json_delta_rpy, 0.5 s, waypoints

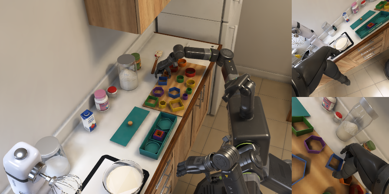R 486 -501 66, 0 0 -100, 100 0 0, 49, tips 15 3 124, 15 90 126, 6 44 75, -10 40 66, -22 39 60. L 302 372 284, 0 0 -100, -94 34 0, 96, tips 15 12 123, 21 -106 124, 4 -106 125, -13 -107 122, -28 -104 102. Base. Camera 372 1023 1331, 11 -72 -69, -99 -10 -6

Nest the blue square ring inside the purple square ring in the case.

{"right": {"position": {"x": 0.3, "y": 0.4, "z": -26.1}, "rotation": {"roll": 0.0, "pitch": 0.0, "yaw": -0.4}, "grip": 0.52, "thumb": {"thumb_x": 0.1, "thumb_y": 0.1, "thumb_z": 0.0}, "index": {"index_x": 0.0, "index_y": 0.1, "index_z": 0.0}, "middle": {"middle_x": 0.0, "middle_y": 0.0, "middle_z": 0.1}, "ring": {"ring_x": 0.0, "ring_y": 0.0, "ring_z": 0.2}, "little": {"little_x": 0.2, "little_y": -0.5, "little_z": 0.2}}, "left": {"position": {"x": -0.2, "y": -0.2, "z": 0.1}}, "base": {"forward": 0.1, "left": 0.0, "turn_left": 0.0}}
